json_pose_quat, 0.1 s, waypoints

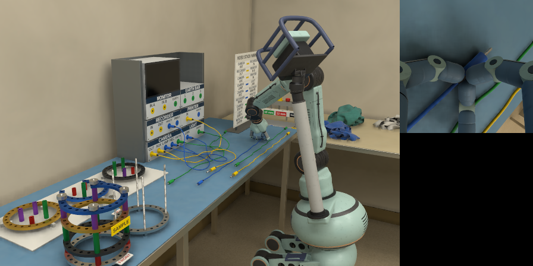R 304 -227 7, -2 -58 -81, -87 -40 30, 5, tips 0 -11 132, 8 4 130, -10 7 132. Base. Camera -363 1648 606, 47 -84 -28, -87 -49 0
{"arm": {"position": [0.304, -0.227, 0.007], "rotation": [0.270, 0.823, -0.477, 0.147], "gripper": 0.005, "thumb": [0.000, -0.011, 0.132], "index": [0.008, 0.004, 0.130], "middle": [-0.010, 0.007, 0.132]}, "base": [0.000, 0.000, 0.000]}

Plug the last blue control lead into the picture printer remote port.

{"arm": {"position": [0.304, -0.227, 0.010], "gripper": 0.000, "thumb": [0.000, -0.009, 0.130], "index": [0.008, 0.005, 0.131], "middle": [-0.006, 0.003, 0.129]}, "base": [0.000, -0.001, 0.000]}
